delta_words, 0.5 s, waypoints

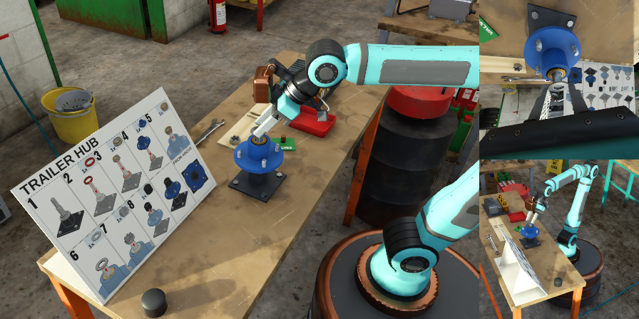R 46 596 812, -61 79 6, -11 0 -99, 36. Base. Camera 1644, 0 65 76, 100 1 0

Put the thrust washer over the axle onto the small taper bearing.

R right 1 down 25 close 10 B500500500
